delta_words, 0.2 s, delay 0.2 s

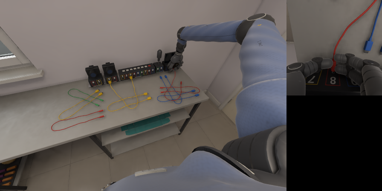R 301 673 922, -3 100 9, -95 0 -31, 2, tips 0 -15 159, 15 8 161, -15 12 160. Base. Head -19 49. Camera 710, 0 76 65, 100 0 0

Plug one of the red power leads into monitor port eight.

R left 1 away 4 close 2t500507496i500494497m500494497 B500500500
